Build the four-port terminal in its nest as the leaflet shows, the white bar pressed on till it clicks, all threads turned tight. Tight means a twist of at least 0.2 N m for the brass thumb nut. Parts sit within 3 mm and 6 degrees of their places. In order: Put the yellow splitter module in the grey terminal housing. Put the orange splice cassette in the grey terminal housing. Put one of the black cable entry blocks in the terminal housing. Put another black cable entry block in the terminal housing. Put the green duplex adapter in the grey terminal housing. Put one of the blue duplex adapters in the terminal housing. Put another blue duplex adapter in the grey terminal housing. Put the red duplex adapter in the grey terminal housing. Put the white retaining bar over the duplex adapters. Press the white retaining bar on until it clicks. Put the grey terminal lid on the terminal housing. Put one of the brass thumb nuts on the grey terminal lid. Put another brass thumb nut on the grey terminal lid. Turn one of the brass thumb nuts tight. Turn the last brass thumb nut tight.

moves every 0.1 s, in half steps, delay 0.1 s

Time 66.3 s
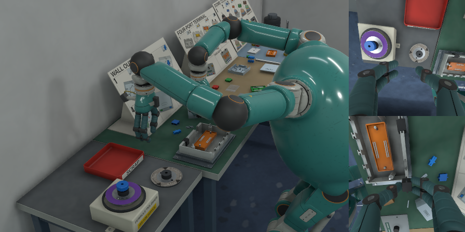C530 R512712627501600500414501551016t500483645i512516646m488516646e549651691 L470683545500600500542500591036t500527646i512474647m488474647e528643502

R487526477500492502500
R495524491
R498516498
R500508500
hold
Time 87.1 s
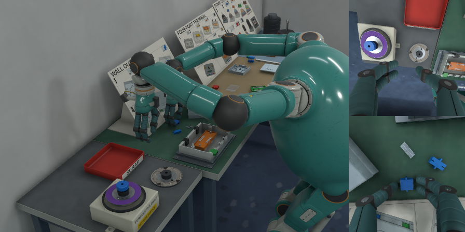C530 R488733650499600500451500413038t500472646i512527647m488528647e548670695 L470683545500600500542500591036t500527646i512474647m488474647e528643502

R500506500
R500500500
Rm500499500
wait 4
Rt500501500m500499500
Rt500505500i500495500m500495500
hold
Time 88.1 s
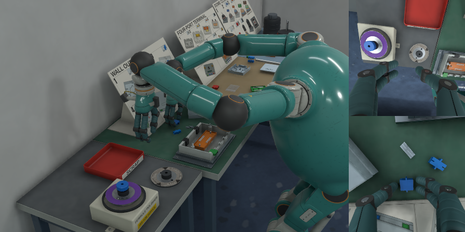C530 R488733650499600500451500413038t500472646i512527646m488527647e548670695 L470683545500600500542500591036t500527646i512474647m488474647e528643502

Rt500505500m500495500
Rt500505500i500495500m500495500
Rt500505500i500496500m500495500
Rt500505500i500495500m500495500
Rt500502499i500499499m500499499
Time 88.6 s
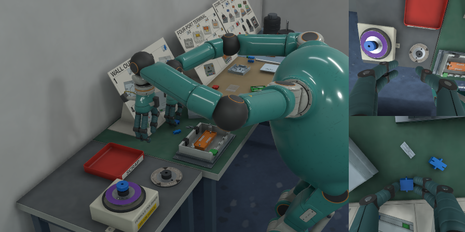C530 R488733650499600500451500413025t500478646i512520647m488520647e548670695 L470683545500600500542500591036t500527646i512474647m488474647e528643502

Rt500505498i500497499m500496499
Rt500508497i500496498m500495498
hold
R500488500i500495499m500494498
R500466500
R500444500500498500500
R500430498500494500500
